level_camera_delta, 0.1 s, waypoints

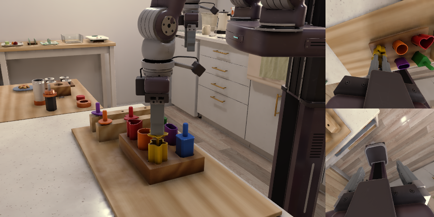R 103 156 1191, 0 100 0, -2 0 100, 94. L -10 265 643, 0 100 1, 2 -1 100, 12. Base. Camera 397, 0 32 95, 100 -1 0

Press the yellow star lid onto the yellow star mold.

R500500501500500500500 L501521500500501499488 B500500500
